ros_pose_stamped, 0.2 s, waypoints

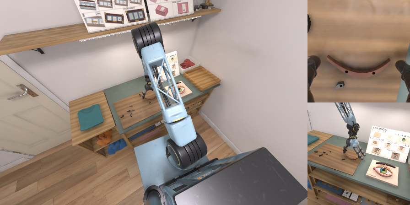R 709 -54 46, 0 0 -100, 8 -100 0, 143, tips 0 -85 176, 30 124 157, 0 82 178, -30 124 158. Camera 9 177 903, 55 -21 -81, -36 -93 0
pose: {position: {x: 0.7090, y: -0.0540, z: 0.0455}, orientation: {x: -0.999, y: -0.038, z: 0.000, w: 0.001}}
gripper: {position: 0.1433}
thumb: {thumb_x: 0.0000, thumb_y: -0.0846, thumb_z: 0.1763}
index: {index_x: 0.0303, index_y: 0.1245, index_z: 0.1573}
middle: {middle_x: 0.0000, middle_y: 0.0819, middle_z: 0.1782}
ring: {ring_x: -0.0303, ring_y: 0.1237, ring_z: 0.1580}

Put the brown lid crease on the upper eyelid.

pose: {position: {x: 0.7091, y: -0.0539, z: 0.0328}, orientation: {x: -0.999, y: -0.038, z: -0.001, w: 0.001}}
gripper: {position: 0.1435}
thumb: {thumb_x: 0.0000, thumb_y: -0.0847, thumb_z: 0.1760}
index: {index_x: 0.0303, index_y: 0.1251, index_z: 0.1566}
middle: {middle_x: 0.0000, middle_y: 0.0818, middle_z: 0.1782}
ring: {ring_x: -0.0303, ring_y: 0.1251, ring_z: 0.1573}
